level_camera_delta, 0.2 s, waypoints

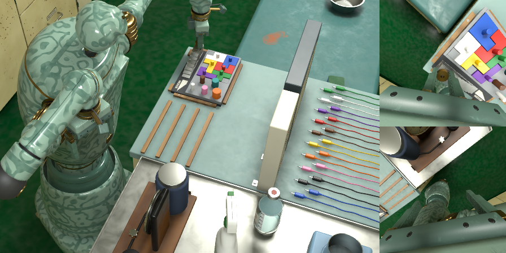R -233 1092 892, 0 100 0, -68 0 -74, 110. L 66 1292 1545, 0 100 0, 13 0 -99, 26. Base. Camera 1359, 2 75 66, 100 -2 0

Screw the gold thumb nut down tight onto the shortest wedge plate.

R500500500500499500500 L500500500500499500474 B500500500
